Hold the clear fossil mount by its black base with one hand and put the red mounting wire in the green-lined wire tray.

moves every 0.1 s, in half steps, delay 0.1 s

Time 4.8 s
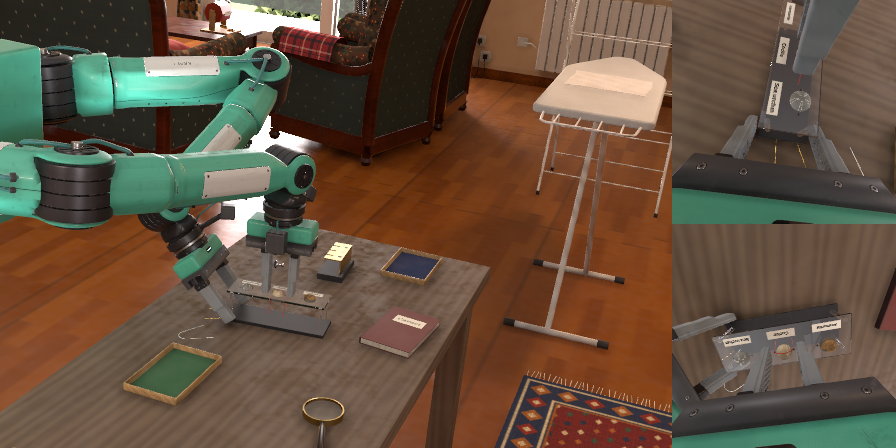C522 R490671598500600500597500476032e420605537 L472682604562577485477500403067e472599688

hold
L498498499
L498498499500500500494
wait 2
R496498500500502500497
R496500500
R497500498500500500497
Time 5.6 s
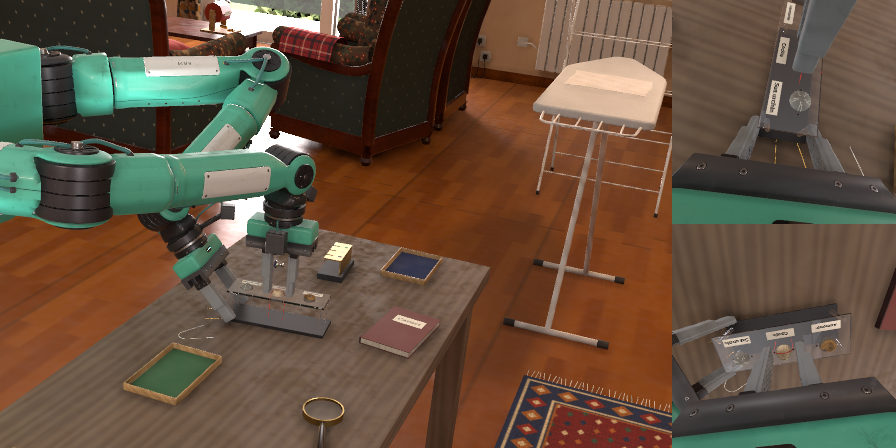C522 R490671598500600500597500475029e420605537 L472682604562577485477500403059e472599688

R497498498
R497498498501500498497
hold
hold
R497496501
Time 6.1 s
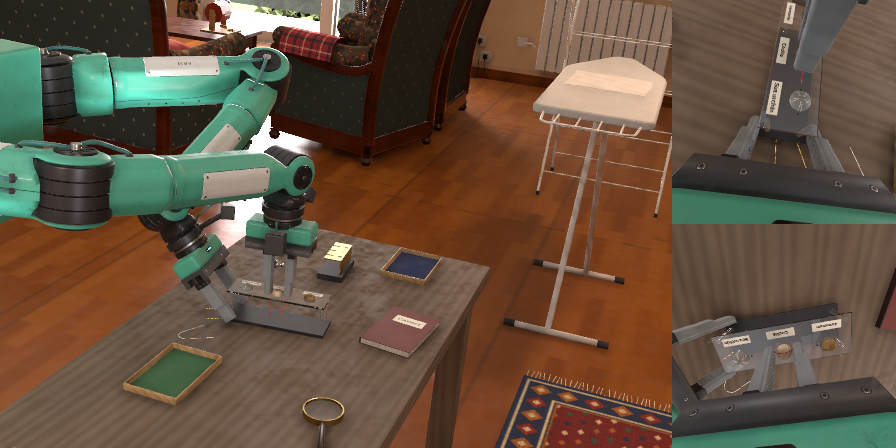C522 R490671598500600500597500475023e420606536 L472682604562577485477500403059e472599688

R497492501
R497484501
R496472500
R497458498
R497446498
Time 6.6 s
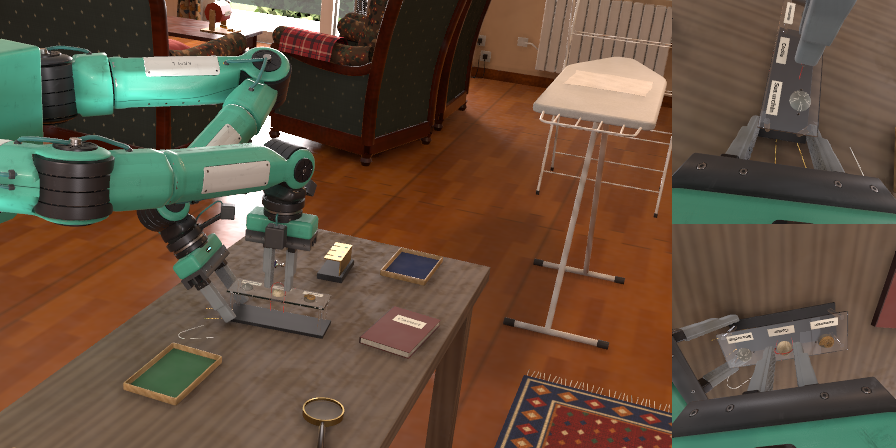C522 R489667598500600500597500475023e420604536 L472682604562577485477500403059e472599688

R498438499
R497448501
R497462501
R497482498
hold
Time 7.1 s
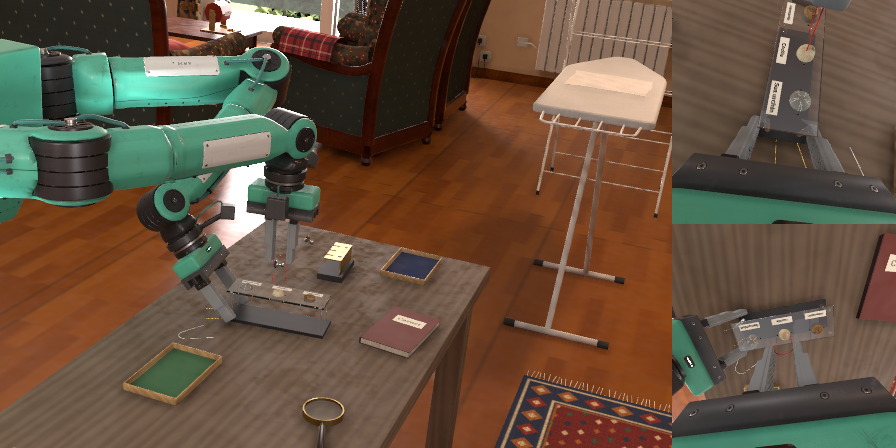C522 R490656598500600500597500475023e420597536 L472682604562577485477500403059e472599688

hold
hold
hold
R491496492
R483498482501502498500
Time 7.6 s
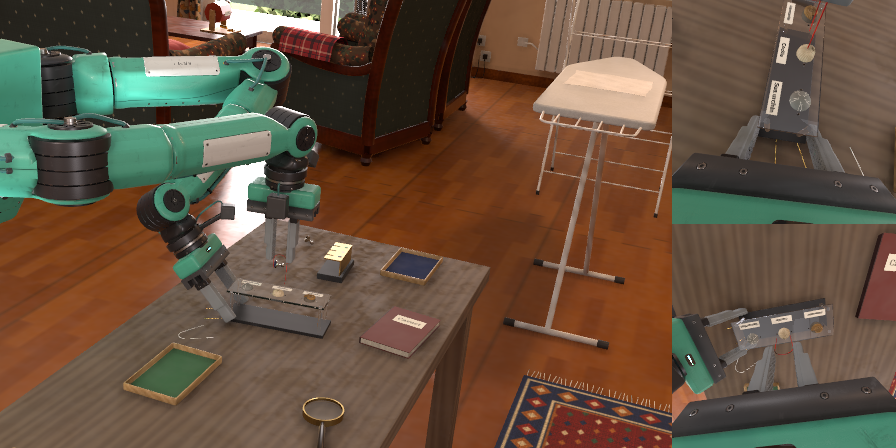C522 R489655598500600500597500475023e420597536 L472682604562577485477500403059e472599688

R468502464504504498500
R455506451506504499500
R444512438508506498500e476504401
R436520432508508498500e467506393
R432526428510508499500
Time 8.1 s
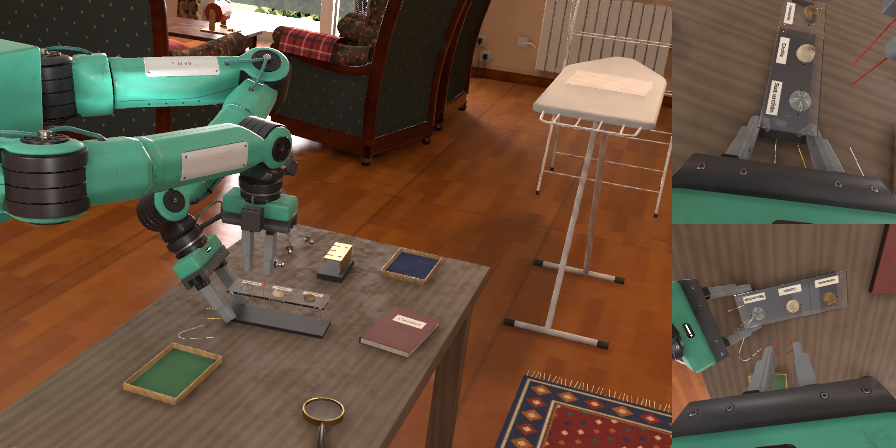C522 R480658587502600504596499472023e417597518 L472682604562577485477500403059e472599688

R434528429510506499500
R439530432508506498500
R442534434508506498500
R450532441508506498500
R458532446507506500500
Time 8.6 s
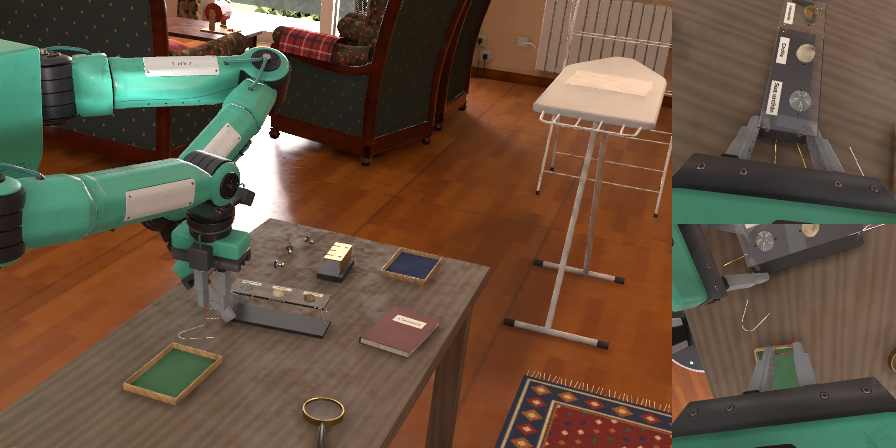C522 R464666569505599512594499466023e405601492 L472682604562577485477500403059e472599688

R467530451506506499500
R473526455506504499500
R477522453508502498500
R478518451512500496500
R480520452516500493500
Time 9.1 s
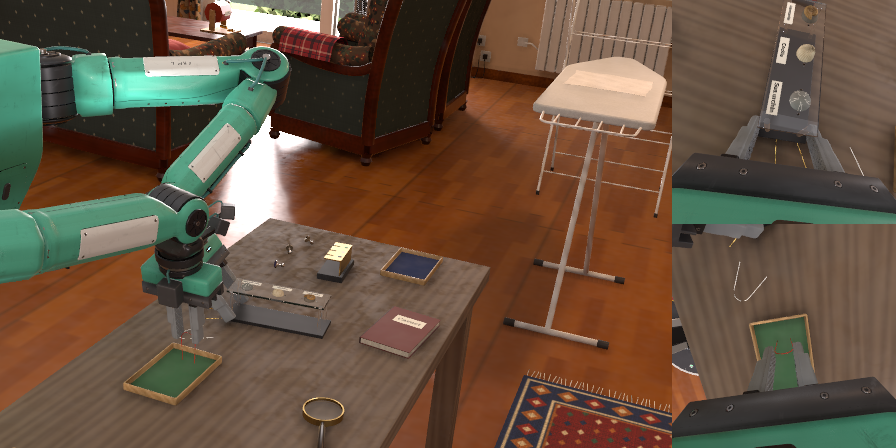C522 R457673556507598518593500462023e394607478 L472682604562577485477500403059e472599688

R481526458519500493500
R485532467519500493500
R489530479518500494497
R493524489513500494496
R497518493509500496500
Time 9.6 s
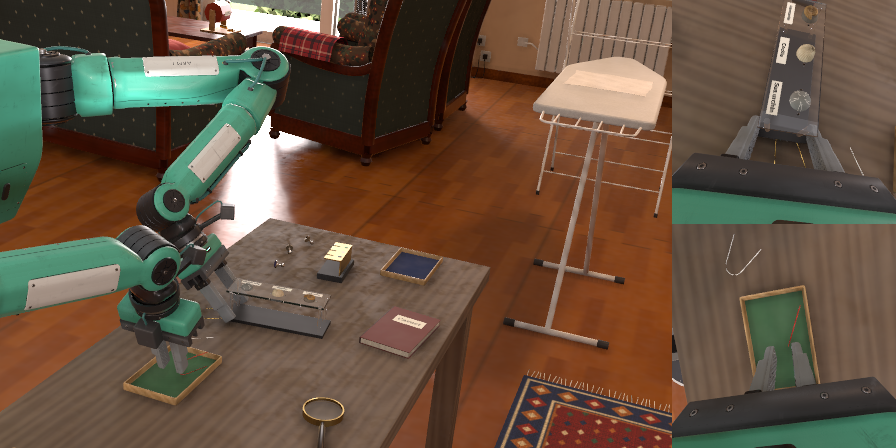C522 R453681548513593533593501463019e380616466 L472682604562577485477500403059e472599688

R498510496504500498497
hold
hold
hold
hold
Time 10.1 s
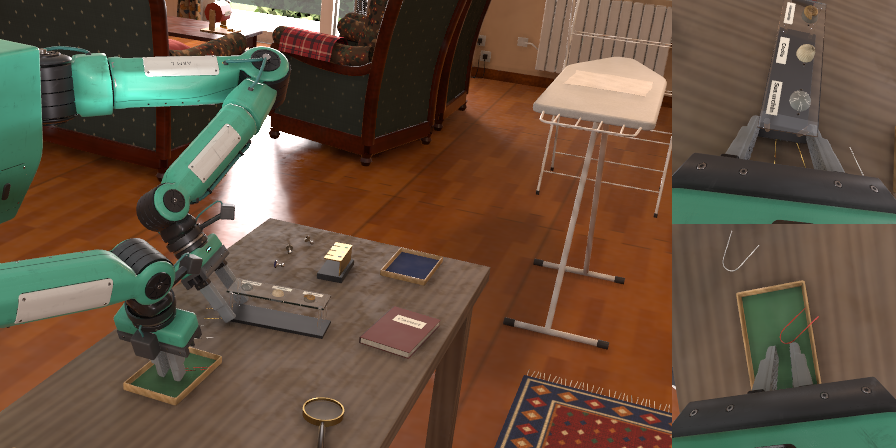C522 R453683547514592536593500462016e378618465 L472682604562577485477500403059e472599688

hold
R497498501500500500503
R497498501500500500503
R498498499500500500497
hold
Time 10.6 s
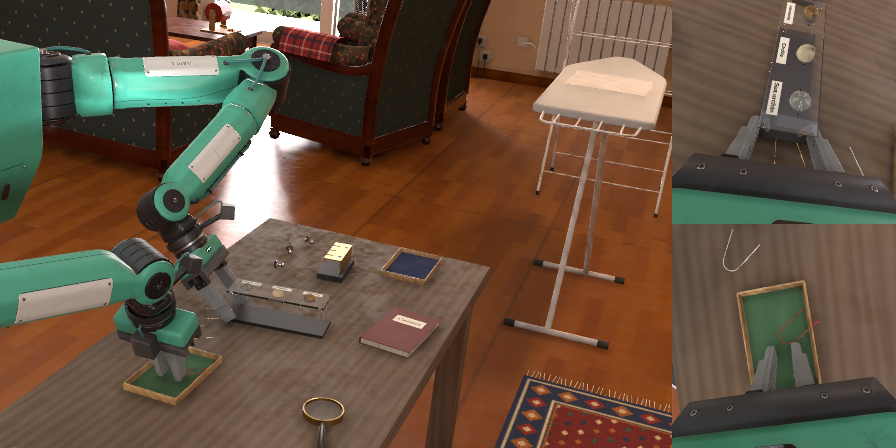C522 R453683547514592536593500463019e378618465 L472682604562577485477500403059e472599688

hold
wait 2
R497494501499506502500
R499490502498512503500
R501484503493524507500
R504480505491534511500
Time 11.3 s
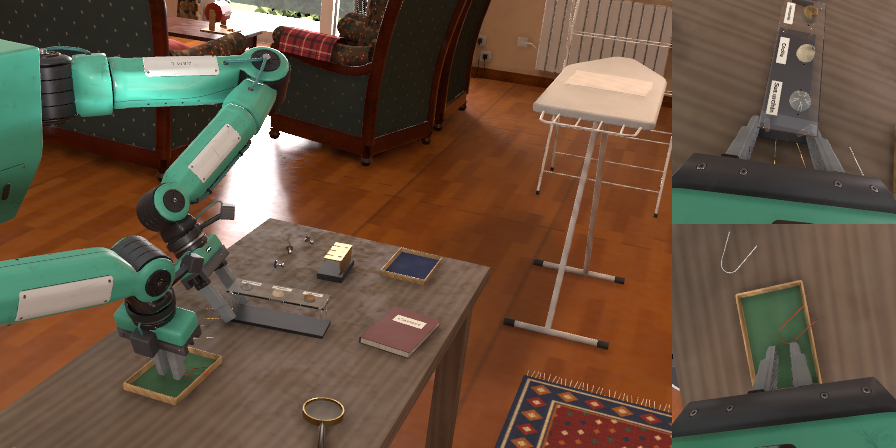C522 R453682547515593535591501459016e378618465 L472682604562577485477500403059e472599688

R509478512487544513500
R513484517485550517497
R517490522485554517500
R517502522485554517500
R514510523487552518500
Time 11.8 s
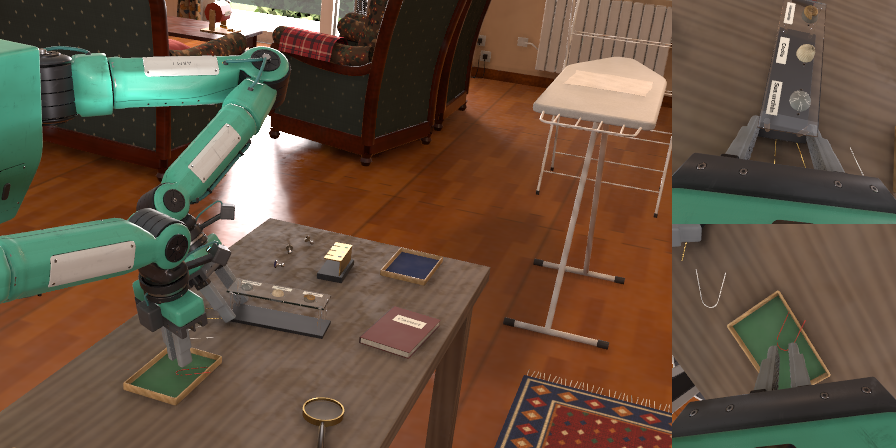C522 R456678550513598518567505426013e388611472 L472682604562577485477500403059e472599688

R510516518488548516500
R505518510490542513500
R501518506489534510500
R498518503492528509500e520498524
R499514502493522507500e515500518
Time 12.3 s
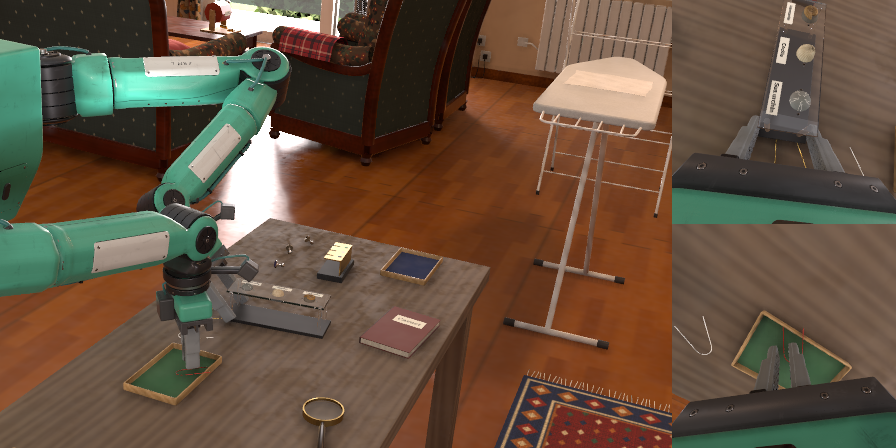C522 R459683555503600503530502404013e399611484 L472682604562577485477500403059e472599688

R498508499495516504500e510502513
R498504499499508502487
hold
R497498498500500500500
hold
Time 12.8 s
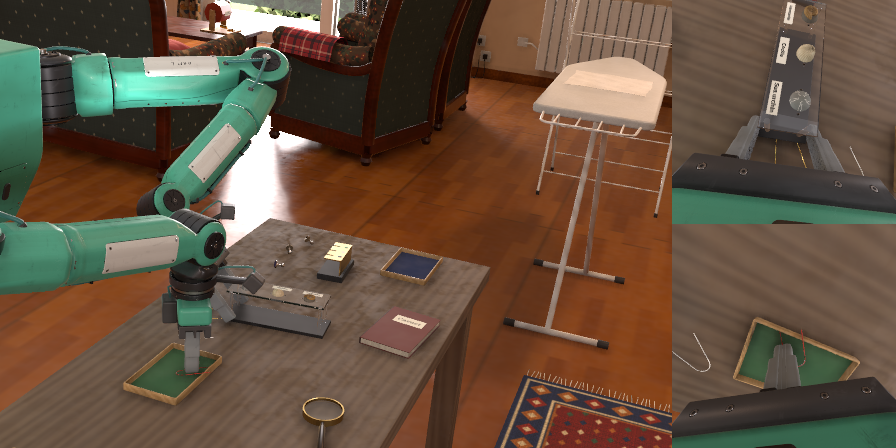C522 R459685555500600501520500402000e400611485 L472682604562577485477500403059e472599688

hold
R493496500500494500500
R487494499500488500500
R478494498500478500500
R472494499500472500500
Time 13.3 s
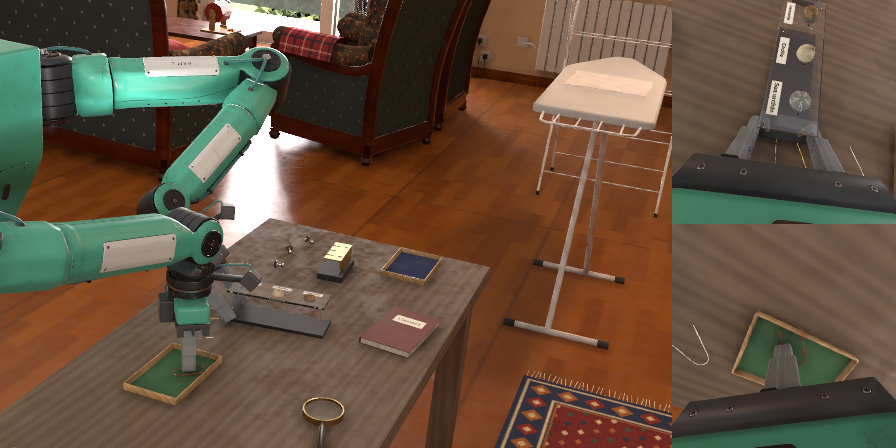C522 R457684555500600500526500403000e400610484 L472682604562577485477500403059e472599688

R469496500500470500500
R471498501500472500500
R477500500500478500500
R486502501500486500500
hold
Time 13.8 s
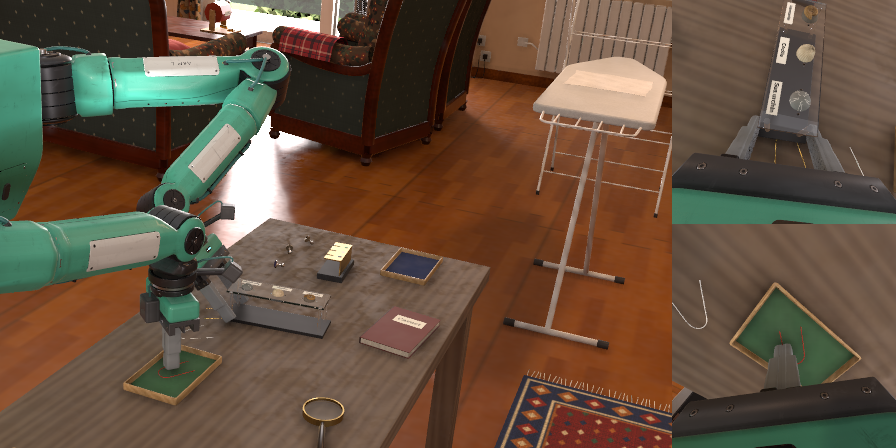C522 R451684555500600500548500412000e397610482 L472682604562577485477500403059e472599688

R496500500
hold
hold
R498498499500500500515
hold
hold
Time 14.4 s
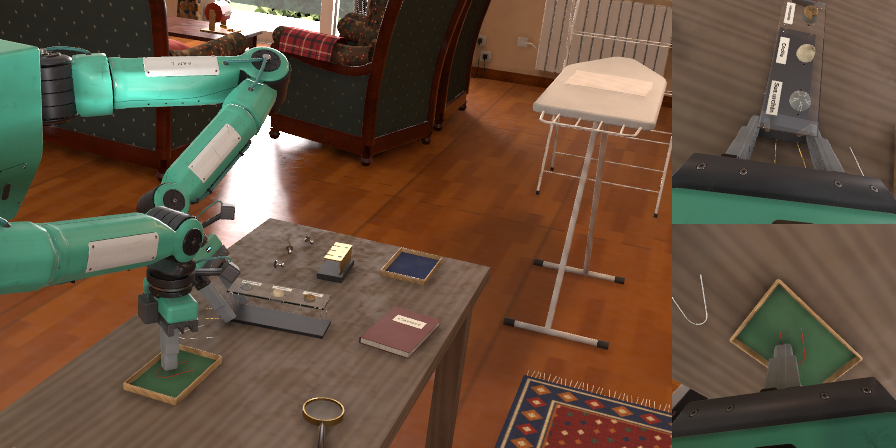C522 R451684555500600500549500413009e397610481 L472682604562577485477500403059e472599688

hold
L498498499500500500521
R497492501
R497482501
R497466498 L494492501
